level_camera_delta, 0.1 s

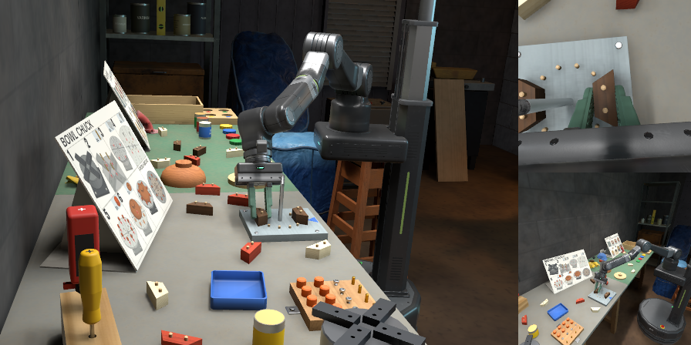R 30 489 1315, 10 87 -49, -98 0 -20, 25. Base. Camera 527, 1 28 96, 100 -5 0

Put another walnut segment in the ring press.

R500501500500500500512 B500500500
